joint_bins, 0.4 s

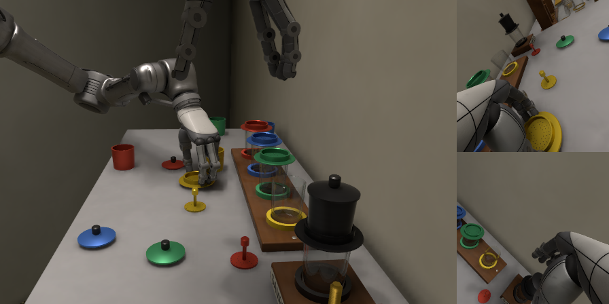R joints 82 55 -54 89 -106 76 -148, 684 -120 296, 0 0 -100, 94 34 0, 104, tips 9 -10 133, 25 112 135, 7 113 135, -11 113 131. L joints 28 47 -31 117 57 -70 1, 598 208 24, 0 0 -100, -65 76 0, 53, tips 13 -15 134, 26 -84 135, 7 -84 135, -11 -44 67. Torso joints 679. Camera 704 -570 344, -4 95 -32, 100 5 2

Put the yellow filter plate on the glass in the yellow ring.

128 128 128 128 128 128 128 255 128 128 128 128 128 128 128 128 128 128 128 128 138 130 131 132 134 119 135 93 128 127 128 128 128 128 128 128 128 128 127 125 128
